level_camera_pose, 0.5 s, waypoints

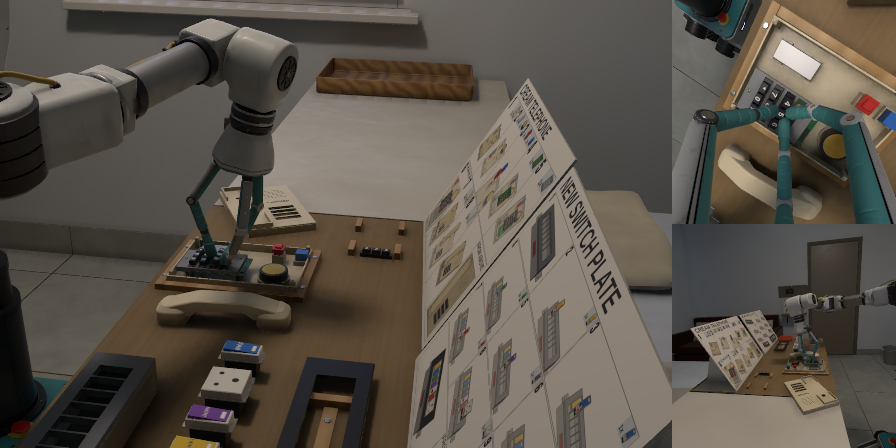R -156 475 980, -23 97 5, 96 23 -13, 7, tips 0 -14 199, 7 4 199, -6 4 199. Camera 1295, 1 40 92, 100 -2 0
R461619495477597505596523487007t500500500i500500500m500500500

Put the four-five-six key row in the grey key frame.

R461619495477597505596524487011t500497500i502501500m498501500
